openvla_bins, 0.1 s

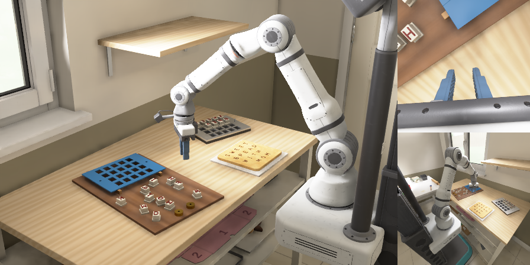R -49 74 1739, 1 91 41, -28 -39 88, 29. Base. Camera 834, 0 -92 -40

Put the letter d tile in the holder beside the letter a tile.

123 137 109 129 132 130 67 128 128 128
